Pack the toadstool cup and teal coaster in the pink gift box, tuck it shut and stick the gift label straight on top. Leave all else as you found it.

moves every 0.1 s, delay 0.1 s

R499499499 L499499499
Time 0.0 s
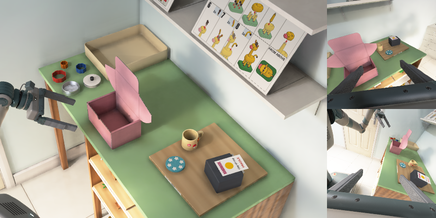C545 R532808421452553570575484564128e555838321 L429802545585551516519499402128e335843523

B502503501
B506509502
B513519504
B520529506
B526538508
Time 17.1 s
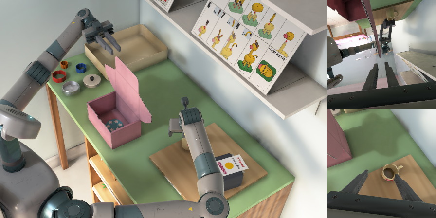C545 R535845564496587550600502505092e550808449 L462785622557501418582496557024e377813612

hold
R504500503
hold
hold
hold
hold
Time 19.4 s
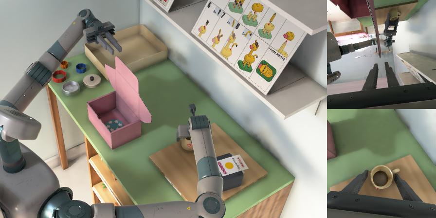C545 R542861572496586551600500507092e548816453 L463785622556501417583500556024e378814612

hold
hold
R500497499
R500487499
R498475498500501500490
R486463491500505500500
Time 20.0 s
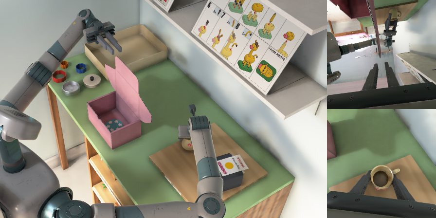C545 R542858572496586551600500507068e548816453 L463785622556501417583500556024e378814612

R471457482500510500500
R454461471500516500500
R441467463500520500500
R433474458499524500500
R430477458499525501500
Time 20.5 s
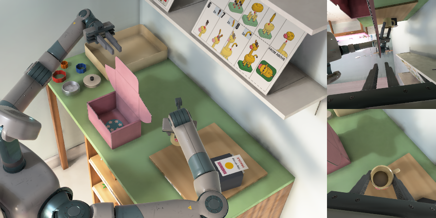C545 R527844563507585552599500488067e549809451 L463784622556501417583500556024e378814612

R427477466499525501500e491476538
R424479477500525501500
R422481496499524500500e469466581
R423484516499521500500e458448587
R429488538499517500500e449445586
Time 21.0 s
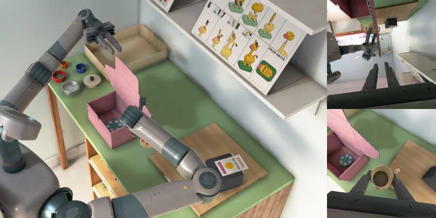C545 R496836554524586546589500454067e545799467 L463784621556501417583500556024e378814612

R438492553500513500500e443459580
R445496563501509500500e441480573
R451497568501507500500
R455498567501506500500
R460498563501505500500
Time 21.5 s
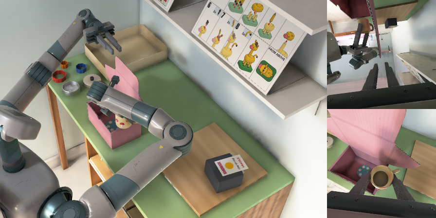C545 R472834578532586540579499439067e523784501 L463785622556501417583500556024e378814612

R467499551502504500500
R476499538
R486499522
R494498510501500500500
R499498502
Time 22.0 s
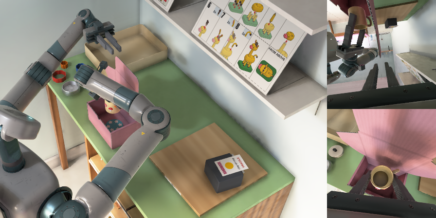C545 R461834597534586539576500435067e504783517 L462785622556501417583500556024e378814612

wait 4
R501499498
hold
hold
hold
R501510498 L501505496
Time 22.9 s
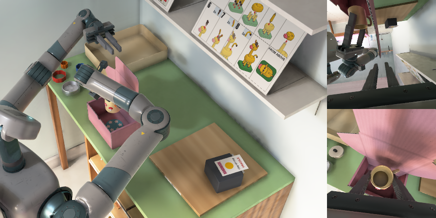C545 R461834597534586539576500435067e504783518 L463785622556501417583500556024e378814612

R501523498 L503512494
R501540498 L504520492
R501550499 L504523493
R500553499 L503523494
R500550499 L502520495
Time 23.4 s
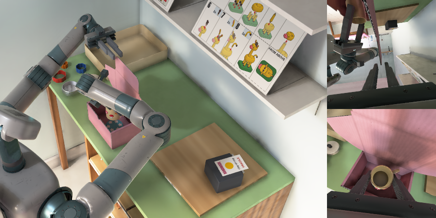C545 R461847597534586539576500435067e505790518 L464791620556501417583500556024e377818612

R500539498 L501513495
R500528498
R500515498
hold
hold
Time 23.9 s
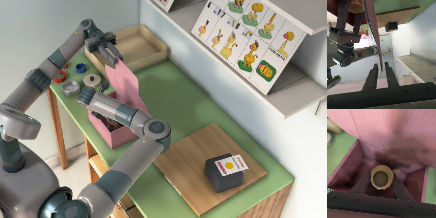C545 R461862597534586539576500435067e505801519 L464796619556500417583500556024e376822611

hold
hold
hold
hold
L501498497
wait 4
R500499498500500500511 L500499498500500500476
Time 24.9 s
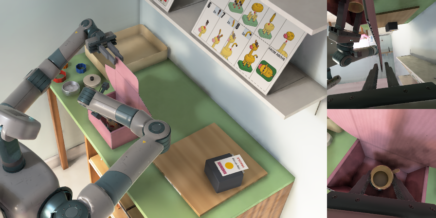C545 R461862597534586539576500435067e505801519 L464796619556501417583500556024e376822611

L500499499
hold
R500499499
R500494499
R500484499
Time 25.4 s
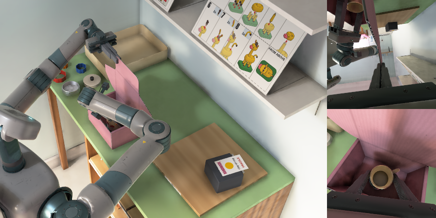C545 R461862597534586539576500435078e505801519 L465796619556501417583500556002e376822611

R500469499
R500453499
R502441493499495500493
R507435484497486500500
R513441470493474501488 L493499493505500493500
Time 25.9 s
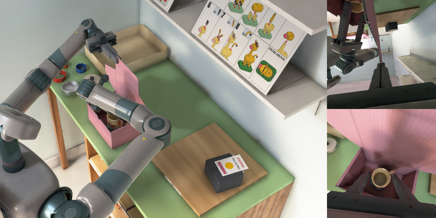C545 R461849597533586539577500436071e505793518 L465796619556500417583500556002e376822611

R520452456490462501500 L482501485513500481500
R524463446488454501487 L469505476524500467500
R525469441487450500500 L458512469532500455500
R528471440486448500488 L457519468537500448500
R531471441486448501500 L463524473538501446500e476550484
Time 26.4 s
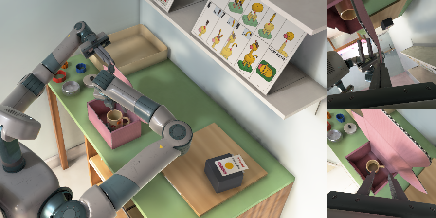C545 R469827577509592538599494490035e528783495 L454798612557500418574455551002e362836610

R541470452487452501496 L473528480538501447500e493546482
R554470469489460501500 L482530486538502448500e504540482
R563472489492470501500 L489532491538502448500
R565475504494479501500 L495533495538502447500
R554487510496487500500 L500533499538502447500
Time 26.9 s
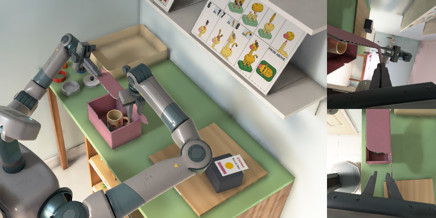C545 R489815563489597522587499549030e537782480 L444810605557501418513401509002e361853602

R536503508 L506532503538501447500
R518513504 L510529505537501449500e523512490
R507512501 L513525507535500451500e521505494
L515521509533500455500e516497499
R500501499 L517516510530500458500e510490504
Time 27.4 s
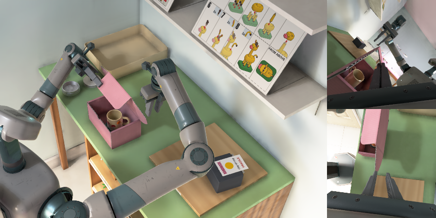C545 R501816565487597519583500556030e538784480 L448823608556500417444427462002e369859598

R500500499500500500500 L517512510528500462500e504484509
L516508510524500466500e501481511
L510502506514499481500e493481513
L502495500497499505500e485485510
L495491496486499521510e482490508
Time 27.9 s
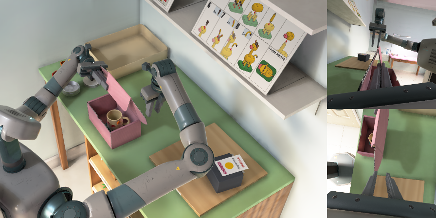C545 R501817566487597518583500556030e538784480 L454827612556500417420473446002e367852602

L494493495487500520500e488493505
hold
L500499499498500503500
L497499503
L491499511
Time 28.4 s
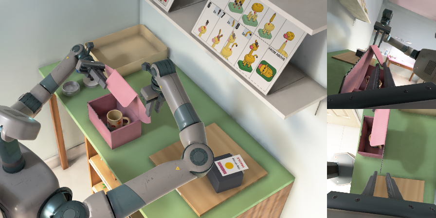C545 R501817566487597519583500556030e538784480 L452825611556500417428452451012e364851603

L485497519505501501503
L482494525515504505500e503452520
L483490526527507509500e505428526
R500499498 L486485521539510513500e506411527
L489483517547511515504e506405523
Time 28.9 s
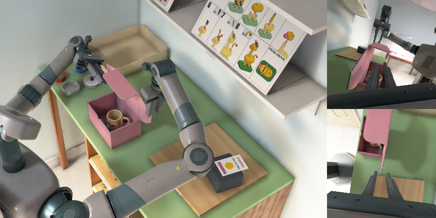C545 R501817566487597518583500556030e538784480 L448824619553513416427456447015e364839609

L491481516551512516500e505405516
Re499501502 L492480518552513516503e504409508
L492478520552513517500e502413501
L495481526549512516506e504420496
L501489537543510514500e512432492
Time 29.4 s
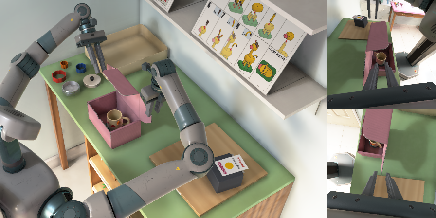C545 R501817565487597518583500556030e538784480 L444817627530575441423482438022e365801615

L506499544534508511500e519449490
L508505542523506507500e523465491
L507507532514503504500e521479494
L505505518
L502502506503500501503
